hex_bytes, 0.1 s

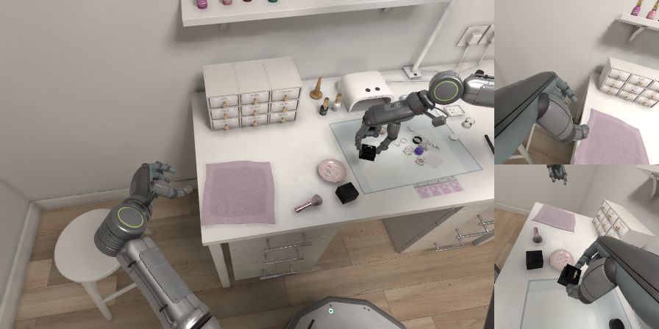R 365 720 544, -8 97 -21, -96 -2 26, 21, tips 18 29 148, 18 82 149, 8 53 74, -12 50 67, -26 50 60. L -185 667 401, 54 71 46, 64 1 -77, 38, tips 18 -17 148, 18 -93 149, 8 -52 88, -12 -48 79, -25 -46 71. Camera 818, -1 83 56, 100 1 0

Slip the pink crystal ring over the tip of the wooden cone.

7A47048238157FC791F44800800800800800800800800800800800800800800800800800800800800800AB5800800800800800800800800800800800800800800800
